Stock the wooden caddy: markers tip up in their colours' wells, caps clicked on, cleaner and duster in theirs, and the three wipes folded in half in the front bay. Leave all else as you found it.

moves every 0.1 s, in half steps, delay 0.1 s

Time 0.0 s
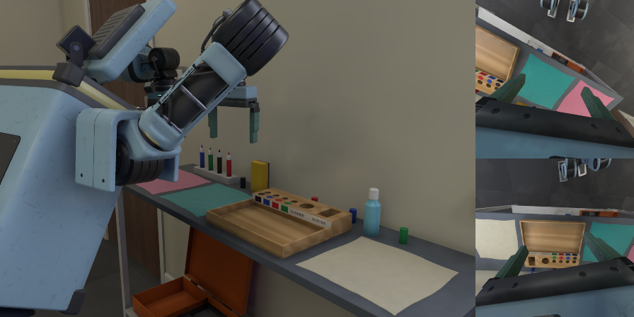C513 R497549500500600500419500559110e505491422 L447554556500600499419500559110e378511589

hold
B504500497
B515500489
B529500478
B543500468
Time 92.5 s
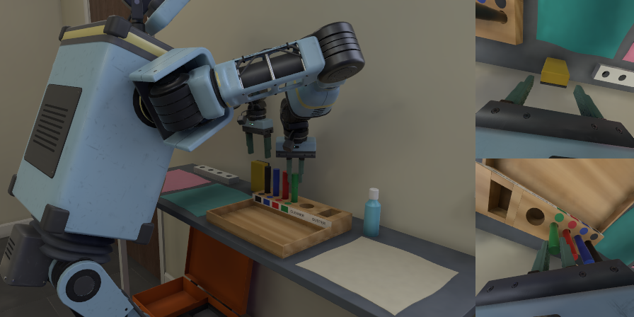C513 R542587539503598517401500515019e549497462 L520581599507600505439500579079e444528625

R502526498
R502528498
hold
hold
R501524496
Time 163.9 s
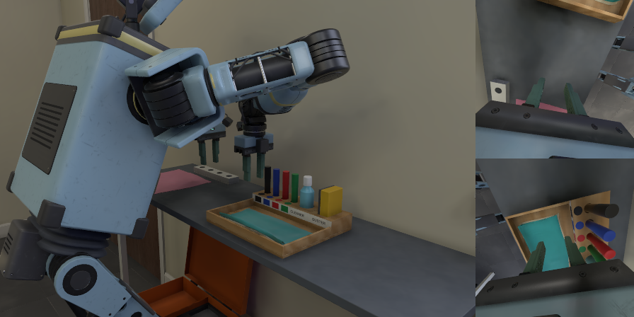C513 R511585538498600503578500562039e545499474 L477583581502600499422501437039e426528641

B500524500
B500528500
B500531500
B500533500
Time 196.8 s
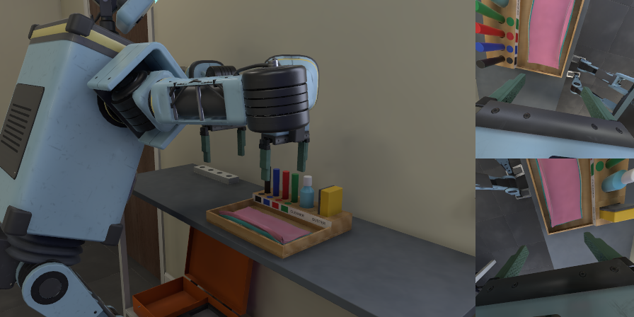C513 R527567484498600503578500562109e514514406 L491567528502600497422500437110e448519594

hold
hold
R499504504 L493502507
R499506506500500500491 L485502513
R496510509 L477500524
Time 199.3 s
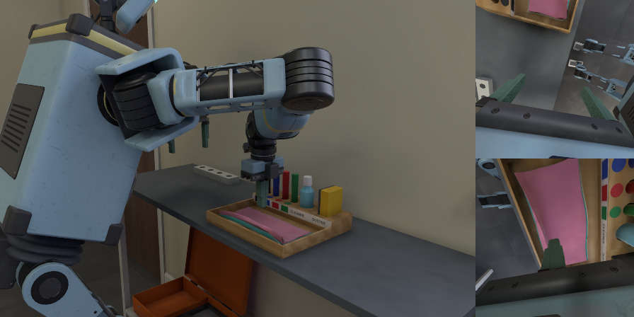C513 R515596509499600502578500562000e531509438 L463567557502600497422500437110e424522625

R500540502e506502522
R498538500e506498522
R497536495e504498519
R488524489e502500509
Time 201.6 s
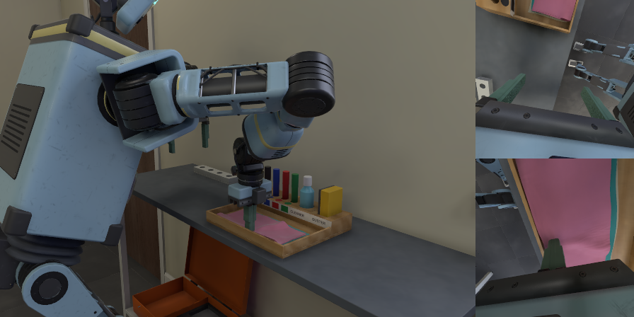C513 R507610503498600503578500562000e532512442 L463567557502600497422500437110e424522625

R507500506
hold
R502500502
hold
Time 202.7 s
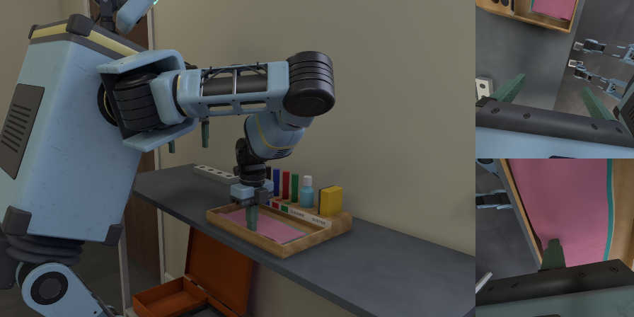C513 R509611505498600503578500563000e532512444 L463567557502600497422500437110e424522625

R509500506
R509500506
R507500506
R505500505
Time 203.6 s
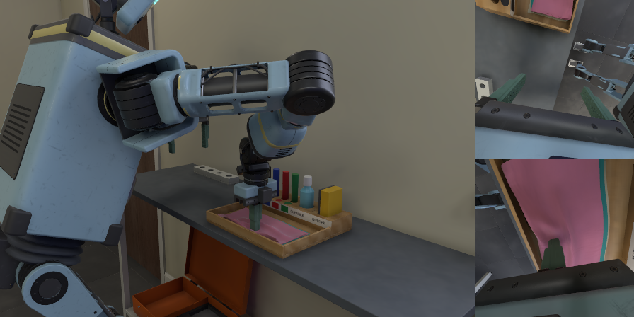C513 R511611506498600503578500563000e533511445 L463567557502600497422500437110e424522625

R496476497
R498464498500500500510
R500454498500500500506
R503450496500500502514
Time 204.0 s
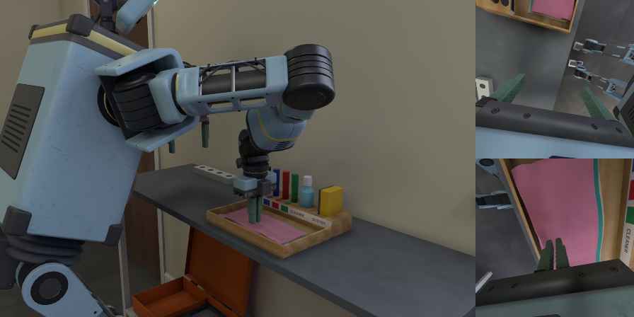C513 R511604506498600503578499562010e532508443 L463567557502600497422500437110e424522625

R508450489e487486463
R514450482500500500536
R517452479 L500500500
R519454479500500500540
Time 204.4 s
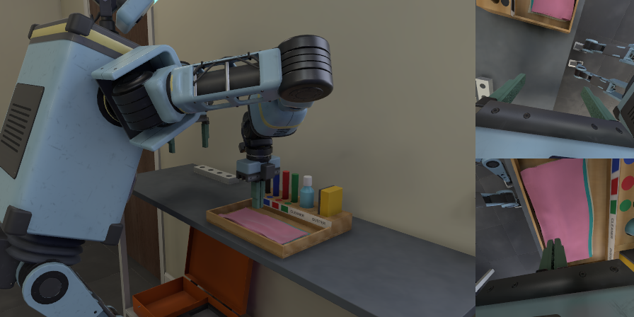C513 R513593503498600503578500562002e529505435 L463567557502600497422500437110e424521625

R518454481500500500540
R519452479500500500540
R519452479498500500540
R519454479498500502540
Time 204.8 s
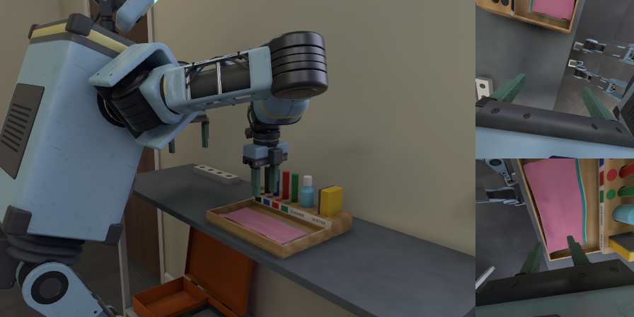C513 R517582499498600503578499562055e524503425 L463567557502600497422500437110e423522625

R518452481500500502529
R518454481500500500528
R516458481
R513466484500500500506
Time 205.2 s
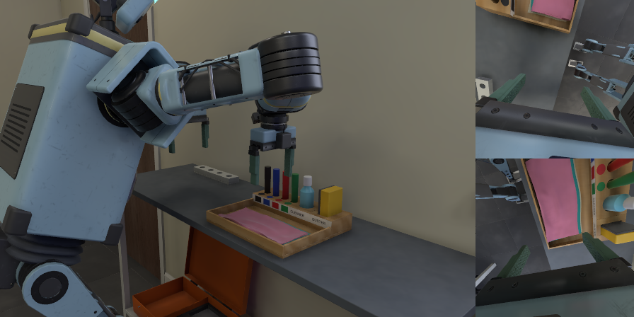C513 R521572494498600503578500563104e520503417 L463567557502600497422500437110e423521625

R510474490
R507482493
R505492497
hold
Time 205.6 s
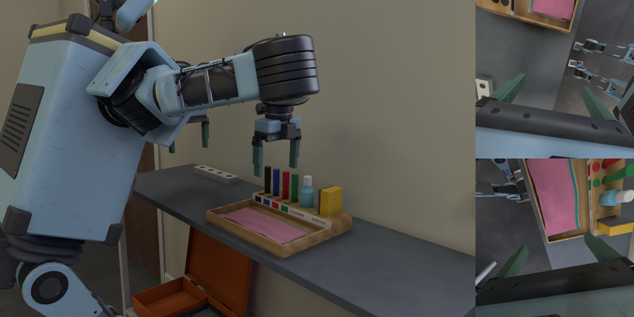C513 R523567492498600503578500563110e518504414 L463567557502600497422500437110e423521625

hold
hold
hold
hold
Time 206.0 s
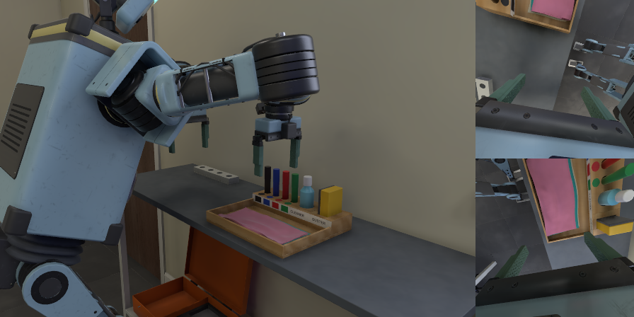C513 R524567492498600503578500563110e518504414 L463567557502600497422500437110e424521625

hold
hold
hold
hold
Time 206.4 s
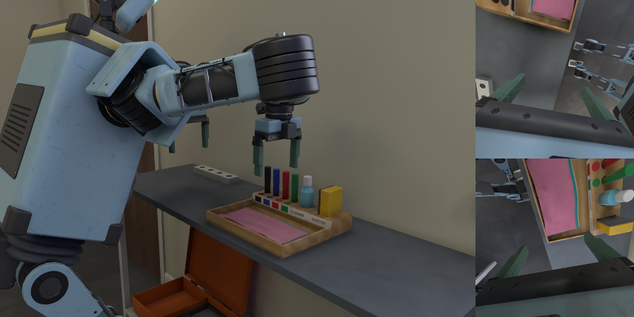C513 R523567492498600503578500563110e518504414 L463567557502600497422500437110e424521625

done
